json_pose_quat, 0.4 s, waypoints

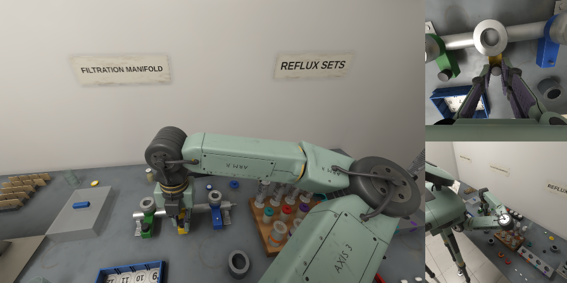R 504 57 924, 1 0 -100, -9 -100 0, 19. Base. Camera 242 -8 1355, 83 -7 -55, -8 -100 0
{"arm": {"position": [0.504, 0.057, 0.924], "rotation": [0.002, -0.999, 0.046, -0.004], "gripper": 0.019}, "base": [0.000, 0.000, 0.000]}

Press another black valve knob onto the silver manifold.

{"arm": {"position": [0.503, 0.057, 0.918], "rotation": [0.001, -0.999, 0.046, -0.001], "gripper": 0.000}}
